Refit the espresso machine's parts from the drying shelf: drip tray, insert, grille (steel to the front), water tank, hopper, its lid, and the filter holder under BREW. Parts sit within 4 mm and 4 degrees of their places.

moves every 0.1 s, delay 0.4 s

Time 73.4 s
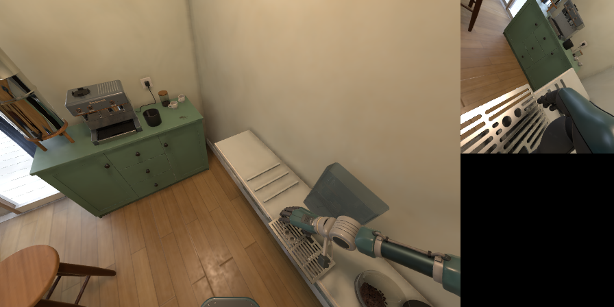C547 R564677314510598519417498555096t516489623i521604625m504605625r487605622l472602604e621577244 E500547

R496498490495474501500
R497498490495474501500
R498499491495474501500
R498500491495474500500
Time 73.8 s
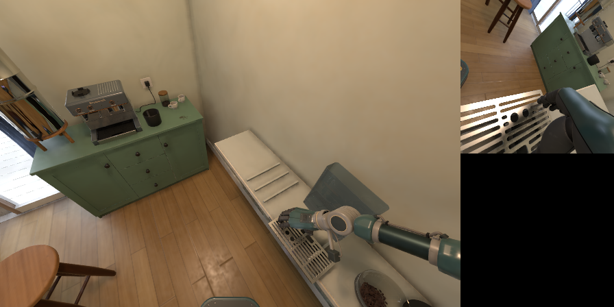C547 R563676311512599512405508530096t515489623i521604625m504605625r487605622l472602604e620575250 E500547

R498500492495474500500
R499499492495475499500
R498499491495475499500
R498499493497481500500
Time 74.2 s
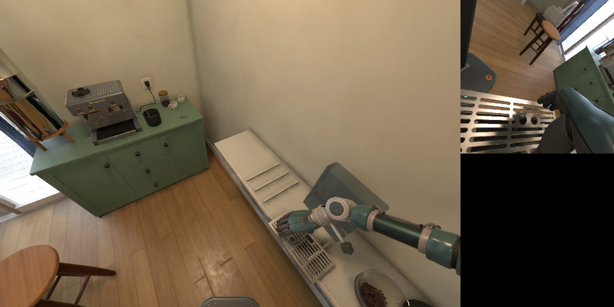C547 R562676307507599508401507491096t515489623i521604625m504605625r487605622l472602604e619578253 E500547

R499500496498491500500
hold
hold
hold
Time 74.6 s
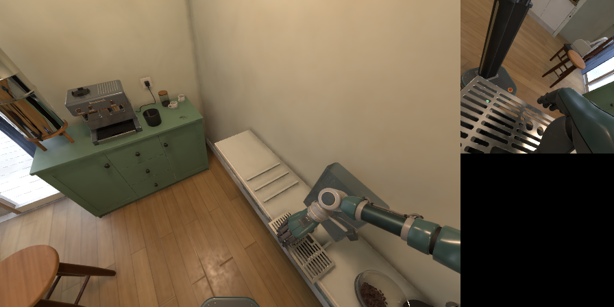C547 R562676303505600503411506454096t515489623i521604625m504605625r487605622l472602604e616582259 E500547

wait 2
R500500500
hold
R500500499
hold
